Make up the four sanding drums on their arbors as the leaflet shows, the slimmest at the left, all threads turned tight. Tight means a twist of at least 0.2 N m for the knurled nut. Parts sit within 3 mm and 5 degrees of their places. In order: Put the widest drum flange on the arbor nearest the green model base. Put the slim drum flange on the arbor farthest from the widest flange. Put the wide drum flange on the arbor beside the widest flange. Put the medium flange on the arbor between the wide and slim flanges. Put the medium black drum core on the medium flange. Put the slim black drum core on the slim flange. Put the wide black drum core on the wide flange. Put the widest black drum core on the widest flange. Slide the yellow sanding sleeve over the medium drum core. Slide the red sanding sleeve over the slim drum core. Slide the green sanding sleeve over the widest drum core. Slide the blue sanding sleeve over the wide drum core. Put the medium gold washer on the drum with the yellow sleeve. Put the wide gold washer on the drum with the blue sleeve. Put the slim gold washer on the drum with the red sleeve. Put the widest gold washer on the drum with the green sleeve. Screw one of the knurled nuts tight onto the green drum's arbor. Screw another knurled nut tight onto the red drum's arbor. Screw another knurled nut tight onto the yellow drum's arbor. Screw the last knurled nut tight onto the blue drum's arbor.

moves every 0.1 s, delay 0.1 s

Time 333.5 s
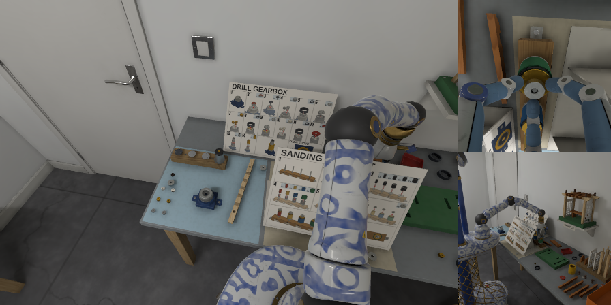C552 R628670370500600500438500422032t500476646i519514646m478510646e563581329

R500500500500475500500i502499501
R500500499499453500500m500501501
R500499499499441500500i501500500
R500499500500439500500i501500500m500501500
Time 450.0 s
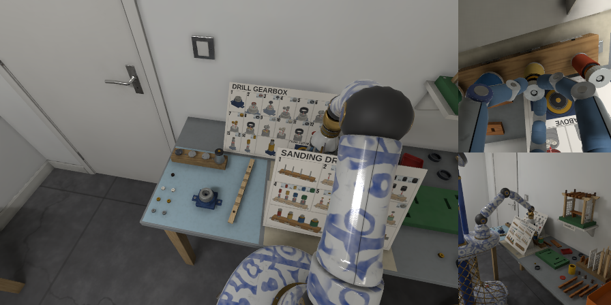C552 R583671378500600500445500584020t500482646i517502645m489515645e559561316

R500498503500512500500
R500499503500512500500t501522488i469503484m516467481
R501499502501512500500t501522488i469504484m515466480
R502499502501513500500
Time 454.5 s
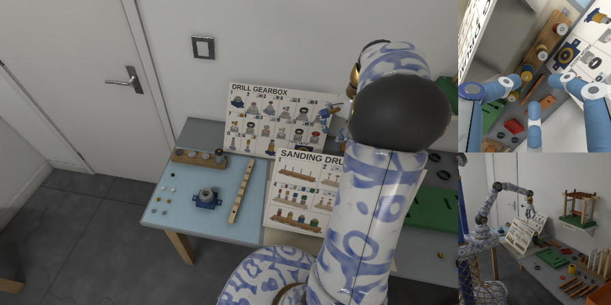C552 R587625368500600501512499599040t500472647i524514647m476514647e551544297

R511476452
R506489448499501500500
R502502447
R503515450
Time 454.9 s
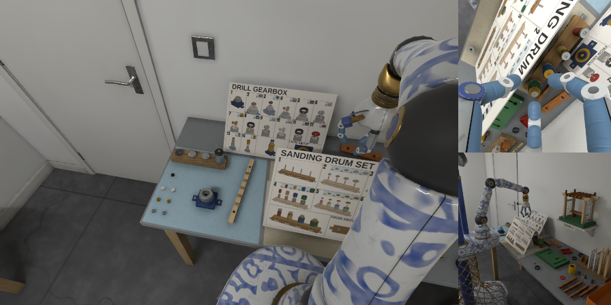C552 R590620347500600501513499599040t500472647i524514647m476514647e551536279

R507525454
R513533458499501500500
R518537462
R521538466
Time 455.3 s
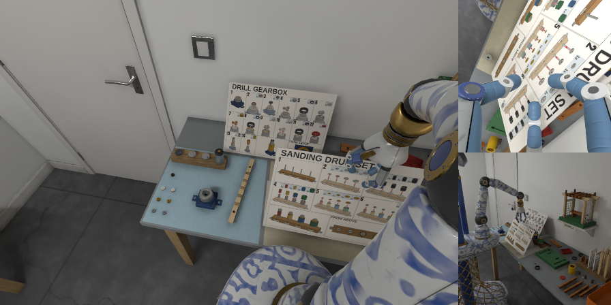C552 R595633330500600501514499599040t500472647i524514647m476514647e552534270

R523539467
R524540467
R523539468499501500500
R523539468
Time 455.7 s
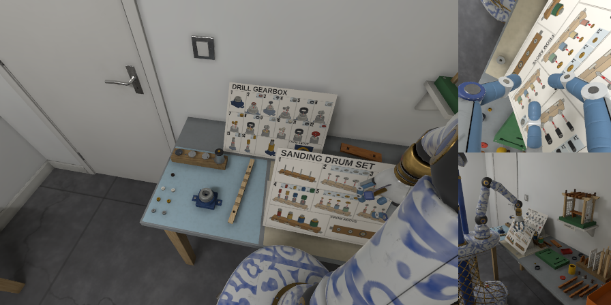C552 R604649316499600500515500599040t500472647i524514647m476514647e556536275

R523539468
R523539468500501499500
R522537470
R518530475
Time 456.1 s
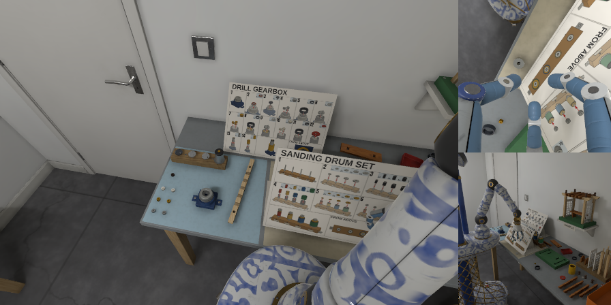C552 R614666303499600500516500599040t500472647i524514647m476514647e566541283

R512521482
R506511490
hold
hold
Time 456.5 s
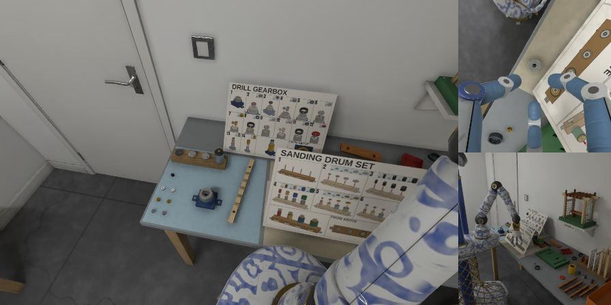C552 R617672298500600500516500599040t500472647i524514647m476514647e572543285

hold
R500511500
R500523500
R500534500e522517517
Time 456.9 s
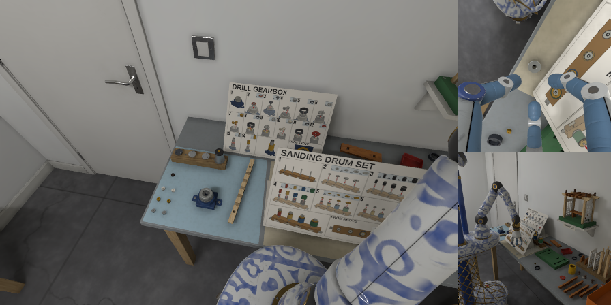C552 R617676298500600500516500599040t500472647i524514647m476514647e575545287

R500539500
R500535500
R500526500
R500518500
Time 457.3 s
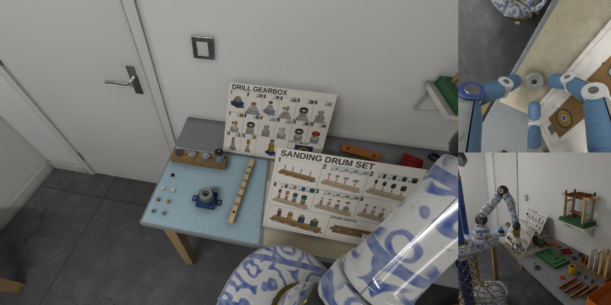C552 R617691298500600500516501599040t500472647i524514647m476514647e585553293

R500512500
hold
hold
hold
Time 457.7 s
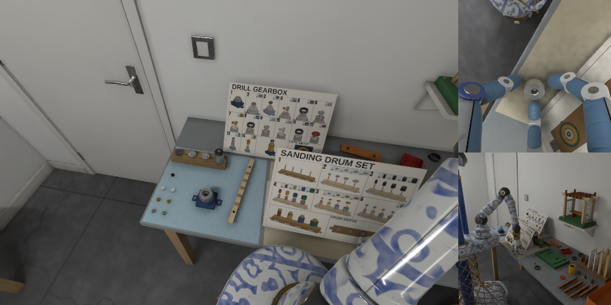C552 R617694298500600500516500599040t500472647i524514647m476514647e588555293

R500500500t500505500i495497500m505498500
hold
Rt500505500i495497500m505497500
Rt500505500i495497500m505497500
Rt500505500i495497500m505497500
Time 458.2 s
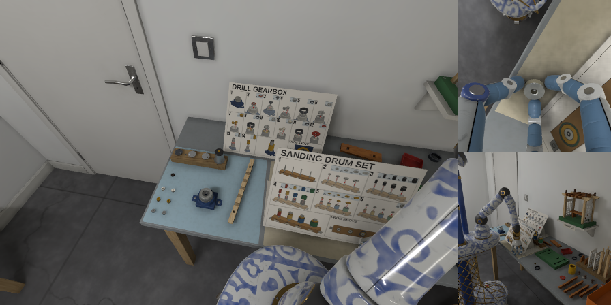C552 R617694298500600500516500599029t500478647i519511647m481511647e588555293

Rt500505500i495497500m505497500
Rt500499500i499500499m502498500
Rt500509496i488493493m511493494
Rt500518491i477487486m522488486
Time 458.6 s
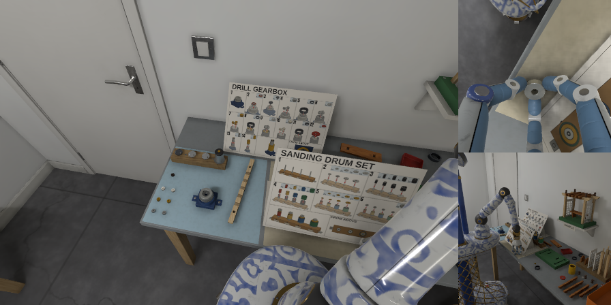C552 R617694298500600500516500599024t500479647i517510647m483509648e588555293

Rt500521489i474485483m525486483
R500495500t500517492i479487488m520489488
R500486500i480487488
R500473500
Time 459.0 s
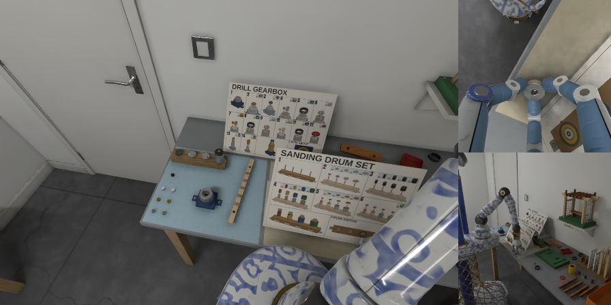C552 R617692298500600500516500599021t500481646i516510646m485508646e586554293

R500461500500498500500
R499454502500494500500t500517491i478486486m521489487
R498453505500488500500t500520490i476484484m524487485
R497456509499484500500t500522488i473483481m526486482
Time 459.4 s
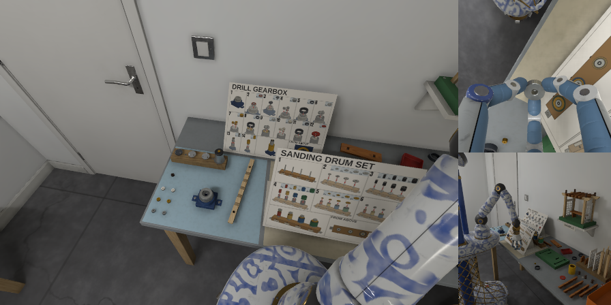C552 R617676299500600501510499599021t500481646i516510646m485508646e573544286

R496457513499481500500t500523487i472482480m527485480
R494458518499481500500m527485481
R493460521499481500500
R493461525499481500500
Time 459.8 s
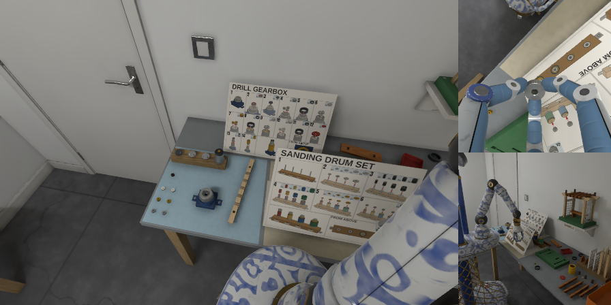C552 R615658305501600500484500599020t500481646i516509646m486509646e563537277

R491463527500481501500
R491465529500482501500
R491465529500482500500
R491466530500481500500
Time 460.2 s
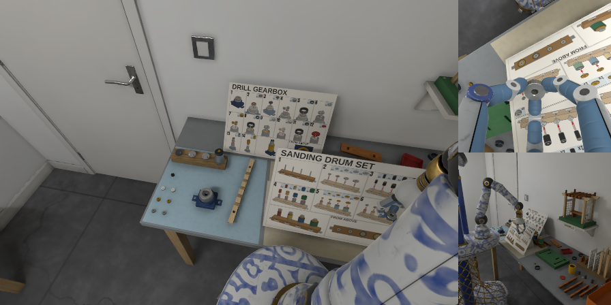C552 R611643316500600500458500591020t500482646i516509646m486509646e558535273

R491466530500481500500
R493466530500482501500
R495466530500482501500
R498468532500481500500
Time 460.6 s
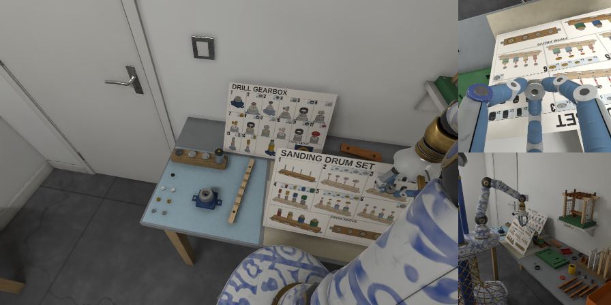C552 R608628328500600500436500576020t500482646i516509646m486509646e557535273

R501471535500481500500
R505478536500482500500
R507487538500483500500
R506499538500484500500
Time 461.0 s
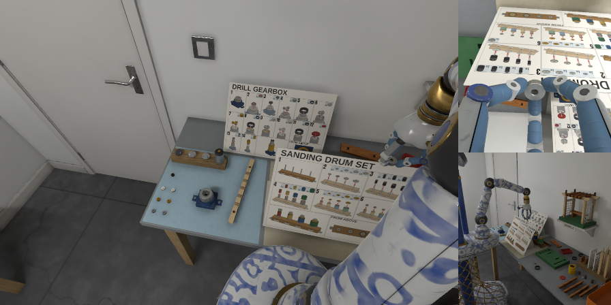C552 R609617343500600500417500556020t500482646i516509646m486509646e559539282

R505512539500483500500e509516533
R503523537501482500500
R501530534501482500500
R499534529501482500500
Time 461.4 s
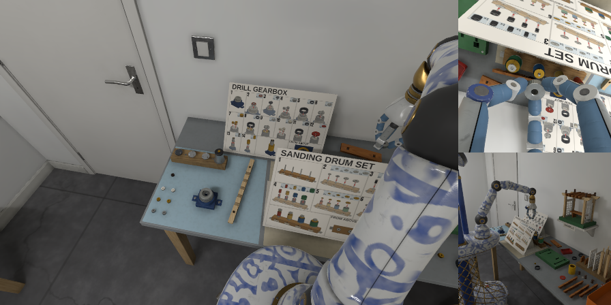C552 R610623358500600499406500534020t500482646i516509646m486509646e564546295

R498537527501482500500
R497539524501482500500
R495541521501481499500
R494542516501482499500
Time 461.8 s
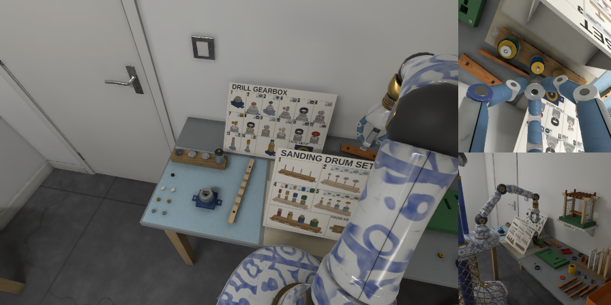C552 R609638369500600499400500508020t500482646i516509646m486509646e568553305

R492543512501482500500i472481480m526485482
R492538508501484500500
R494529504501488500500
R496517502500493500500
